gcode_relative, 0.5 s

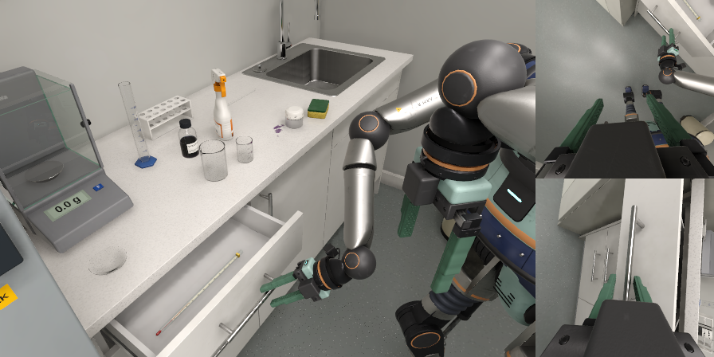R 577 -75 35, 76 -23 -61, 47 -45 76, 32. L 411 150 392, 0 0 -100, 0 -100 0, 80. Camera 642 429 749, -11 -79 -60, -99 15 -3

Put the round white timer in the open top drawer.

T1 G91 G1 X-15.7 Y4.7 Z13.9 A0.0 B0.0 C-0.5 S31.7
